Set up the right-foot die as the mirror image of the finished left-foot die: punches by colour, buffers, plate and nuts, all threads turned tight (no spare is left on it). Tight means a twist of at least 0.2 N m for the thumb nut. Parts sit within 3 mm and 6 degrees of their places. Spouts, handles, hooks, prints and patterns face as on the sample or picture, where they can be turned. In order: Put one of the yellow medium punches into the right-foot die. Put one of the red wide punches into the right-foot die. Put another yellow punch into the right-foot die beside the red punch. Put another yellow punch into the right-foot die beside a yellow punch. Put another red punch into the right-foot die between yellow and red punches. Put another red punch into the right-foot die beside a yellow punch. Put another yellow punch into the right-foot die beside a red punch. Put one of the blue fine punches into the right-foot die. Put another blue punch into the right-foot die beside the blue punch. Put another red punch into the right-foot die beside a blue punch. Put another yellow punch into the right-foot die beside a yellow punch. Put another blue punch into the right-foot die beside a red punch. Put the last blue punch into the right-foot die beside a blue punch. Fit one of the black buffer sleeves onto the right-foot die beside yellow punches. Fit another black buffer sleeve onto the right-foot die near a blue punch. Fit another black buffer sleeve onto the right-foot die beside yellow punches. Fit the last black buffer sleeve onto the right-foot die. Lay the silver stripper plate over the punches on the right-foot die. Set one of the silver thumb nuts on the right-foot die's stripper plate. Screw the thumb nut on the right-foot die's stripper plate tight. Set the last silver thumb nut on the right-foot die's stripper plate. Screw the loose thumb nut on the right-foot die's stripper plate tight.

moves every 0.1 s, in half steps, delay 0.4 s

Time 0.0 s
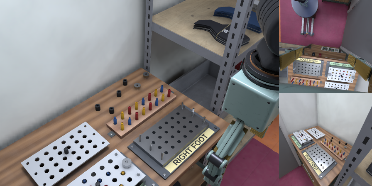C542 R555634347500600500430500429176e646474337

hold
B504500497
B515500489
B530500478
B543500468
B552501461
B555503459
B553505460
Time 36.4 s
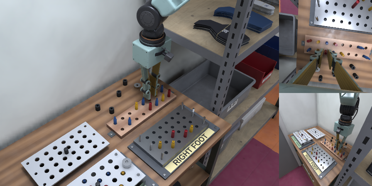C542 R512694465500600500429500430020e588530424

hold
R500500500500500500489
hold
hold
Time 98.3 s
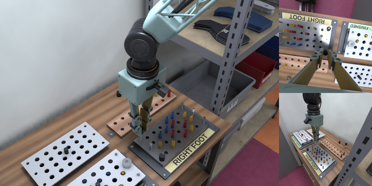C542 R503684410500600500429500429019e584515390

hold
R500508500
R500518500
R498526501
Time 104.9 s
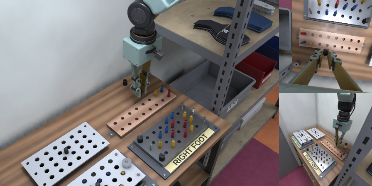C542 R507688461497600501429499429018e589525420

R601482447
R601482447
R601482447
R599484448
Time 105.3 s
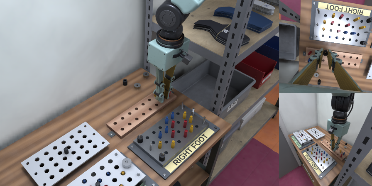C542 R529684450498600501429499429018e598508415

R590494453
R576506461
R547520476
R521526488
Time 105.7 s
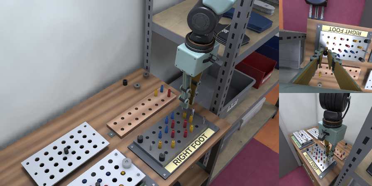C542 R553680437498600501429499429018e608495410

R503520498
R500508500
hold
hold
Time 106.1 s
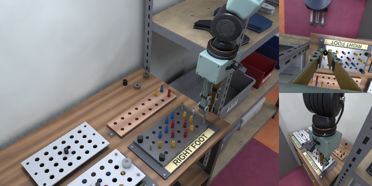C542 R562683433499600500429500429018e610493409

R500508500
R500518500
R497526500
R499528498
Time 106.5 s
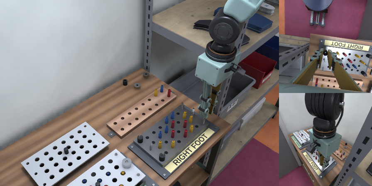C542 R562684433500600500429500429018e609494409

R500528500
R500528500
R500524500
R500522500
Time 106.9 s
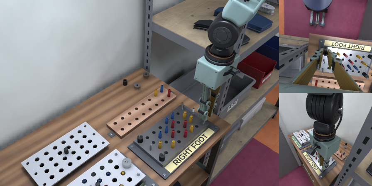C542 R562689433500600500429500429018e606497411

R500512500
hold
hold
R500500500
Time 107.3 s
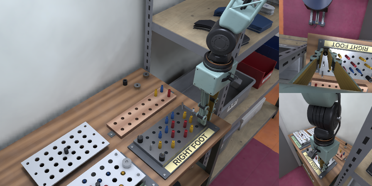C542 R562694433500600500429500429018e603501412

hold
hold
hold
R500500500500500500512
hold
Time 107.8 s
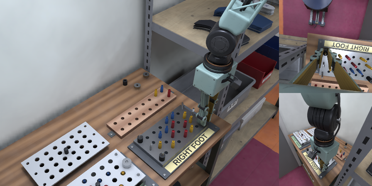C542 R562694433500600500429500429018e603501412

hold
hold
hold
hold
R500496500
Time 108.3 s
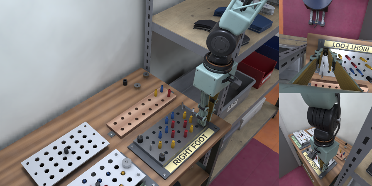C542 R562694433500600500429500429030e603501412

R500482500
R497466502501502502500
R487450510
R472450522504502502500
R446464542505504504500
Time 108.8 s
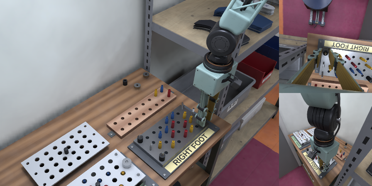C542 R562693433500600500429500429031e604500412

R427486557505506504500
R418500567505506504500
R414508569506504505500
R413508570509506508500
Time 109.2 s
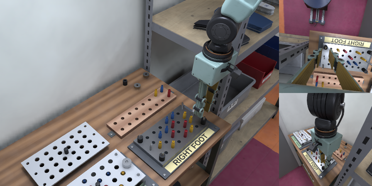C542 R556683437498600503428500431030e608495410

R413510570509506508500
R414508569510506510500
R413510570510504510500
R414510569510506510500
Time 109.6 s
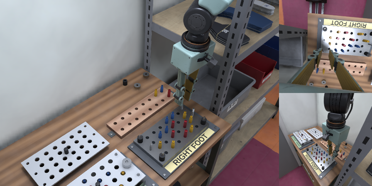C542 R538684452496600506425501434030e602503415

R413510570510506510500
R413510570510506510500
R413510570510504510500
R413510570510504510500
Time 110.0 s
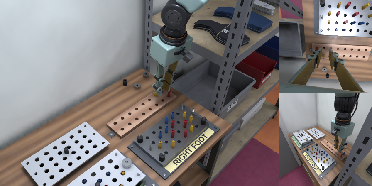C542 R517685468492599511422501438030e596514420

R414512569510506510500
R419520566510506510500
R432526553510504510500
R457530536
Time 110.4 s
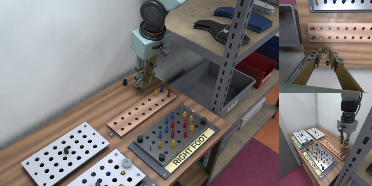C542 R499687483489598516419501441030e589528425

R481526518
R493514508505500506500
hold
hold
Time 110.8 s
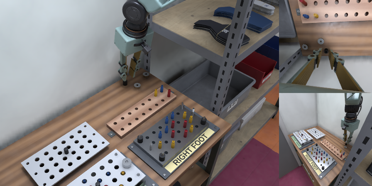C542 R487692492488597519418501443030e584543428

hold
R500510500
R500516500
R500524500
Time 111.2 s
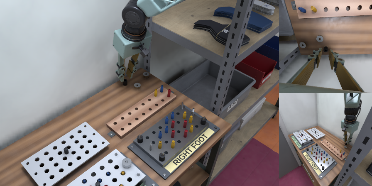C542 R487693493485597521418500443031e583543429

R500526500
R500524500
R500520500
R500510500
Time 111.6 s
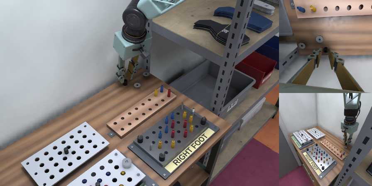C542 R487696493485597521418500443030e583545429

hold
hold
R500500500500500500486
hold
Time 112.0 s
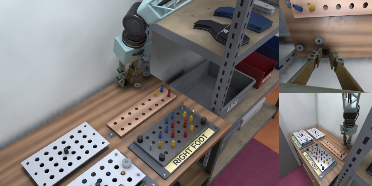C542 R486700493485597521418500443030e582547429

hold
hold
hold
R500500500500500500496
R500498500
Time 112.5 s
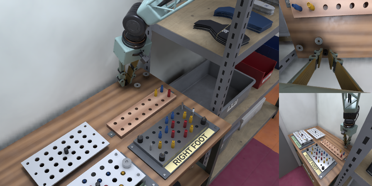C542 R486700493485597521418500443019e582547429

R502486499
R506472495500502500500
R524460482500510500500
R545454467499518498500
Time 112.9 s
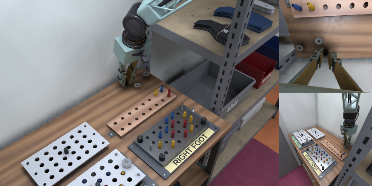C542 R486700493485597521418500443019e582547429

R567460450499526498500
R579468441499528496500
R582474436499530496500
R585474436498530494500
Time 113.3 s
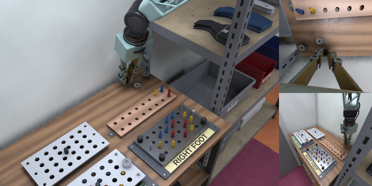C542 R490694490485596522415499447019e585537426

R586474438498530494500
R583474438496532495500
R585474436496532495500
R586476438497532492500
